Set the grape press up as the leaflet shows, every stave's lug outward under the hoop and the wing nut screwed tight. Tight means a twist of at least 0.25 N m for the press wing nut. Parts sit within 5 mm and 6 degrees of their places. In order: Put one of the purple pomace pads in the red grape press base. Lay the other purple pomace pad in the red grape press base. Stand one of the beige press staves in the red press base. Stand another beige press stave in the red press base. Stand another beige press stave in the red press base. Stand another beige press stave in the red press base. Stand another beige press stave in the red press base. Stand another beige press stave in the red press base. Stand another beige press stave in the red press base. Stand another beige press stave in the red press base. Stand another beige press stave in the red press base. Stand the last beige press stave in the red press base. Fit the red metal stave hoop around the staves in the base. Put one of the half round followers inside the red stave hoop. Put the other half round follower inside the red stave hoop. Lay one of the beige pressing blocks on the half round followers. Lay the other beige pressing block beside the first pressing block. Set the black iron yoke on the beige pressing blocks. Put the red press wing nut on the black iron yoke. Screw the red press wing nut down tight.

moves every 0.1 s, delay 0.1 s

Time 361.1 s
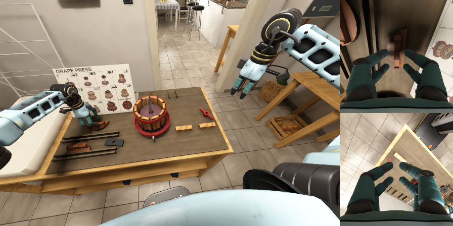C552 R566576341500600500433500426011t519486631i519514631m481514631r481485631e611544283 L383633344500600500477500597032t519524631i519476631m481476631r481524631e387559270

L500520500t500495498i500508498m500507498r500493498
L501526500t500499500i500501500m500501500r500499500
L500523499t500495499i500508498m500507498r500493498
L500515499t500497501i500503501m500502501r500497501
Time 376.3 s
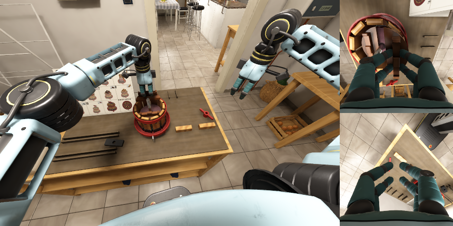C552 R565576341500600500433500426011t519486631i519514631m481514631r481485631e611544283 L466595362499600505488495599008t519512630i519488631m481488631r481512631e430543291

hold
hold
L498499497
hold
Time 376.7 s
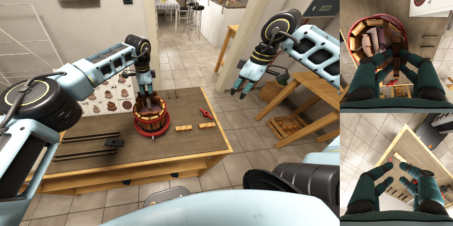C552 R565576341500600500433500426011t519486631i519514631m481514631r481485631e611544283 L466595361499600505488495599008t519512630i519488631m481488631r481512631e430543291

hold
hold
L501503492
L503507486500501499500
L502513486t500485494i500524487m500524488r500477488
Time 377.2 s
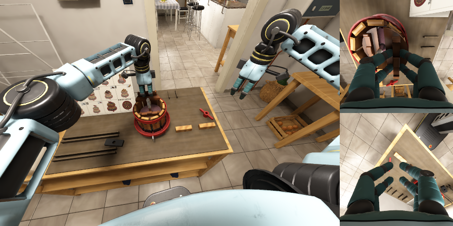C552 R565576341500600500433500426011t519486631i519514631m481514631r481485631e611544283 L466596360499600505488495599008t519512630i519488631m481488631r481512631e427543291

L501517489
L500520494
L500522497
L500525498
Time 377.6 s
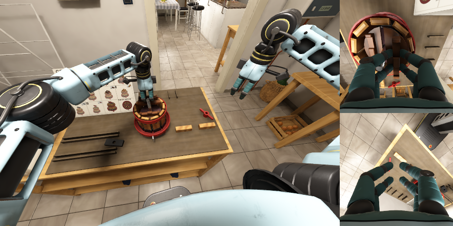C552 R565576341500600500433500426011t519486631i519514631m481514631r481485631e611544283 L467602358500600505488495599008t519512631i519488631m481488631r481512631e425546291

L499526498
L499523498
L499518498
L499511498
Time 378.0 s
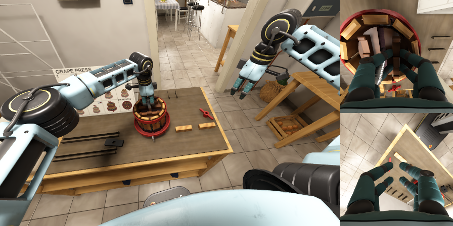C552 R565576341500600500433500426011t519486631i519514631m481514631r481485631e611544283 L467610358500600505488495599008t519512631i519488631m481488631r481512631e425549291

hold
hold
hold
R491508498500496500500t500494500i500506500m500505500r500495500 Lt500489495i500519491m500518492r500482491
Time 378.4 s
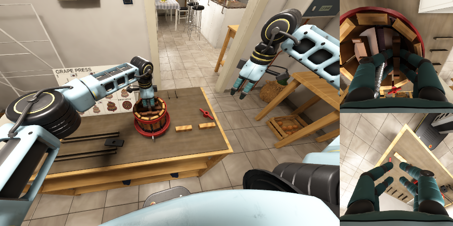C552 R565576341500600500433500426011t519486631i519514631m481514631r481485631e611544283 L467612358500600505489495599008t519512631i519488631m481488631r481512631e425550291

R480519498500491500500t500484500i500516500m500516500r500484500 L499498498t500496499i500507498m500506498r500494498
R466534497500484500500r500485500 Lt500501500i500499500m500499500r500501500
R455545497500478500500 L499496499t500503500i500497500m500497500r500503500
R446555496501473500500e484501525 L499487499t500504500i500496500m500496500r500504500
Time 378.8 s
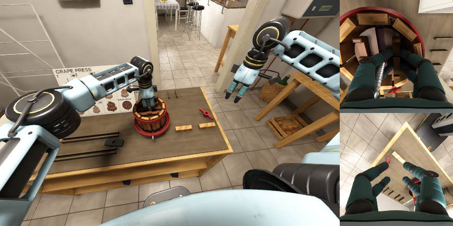C552 R559583341500600499441500419038t519472631i519527631m481527631r481473631e609544287 L467612358500600505488495599011t519513631i519486631m481487631r481514631e425550291

R441560496501470501500 L499474498
R438563495501469501500 L498456497t500502500m500497500
R438564495500469501500 L495442495t500502500
R437565495500469501500 L482439486500498500500
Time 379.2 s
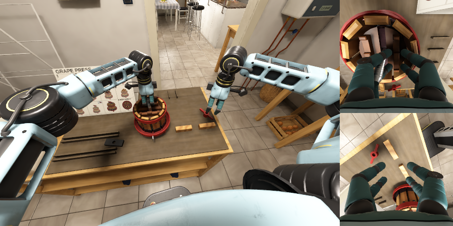C552 R540603340501600500471500404043t519470631i519530631m481530631r481470631e601545298 L467602357500600505489495599018t519517631i519483631m481483631r481517631e424544290

R439564495501470501500 L466444474499496500500i500499500e461468486
R446561495501473502500 L449459462499494500500e441476477
R455554495501478502500 L437474453498493500500
R470542496501485501500e474514516 L432485448498492500500
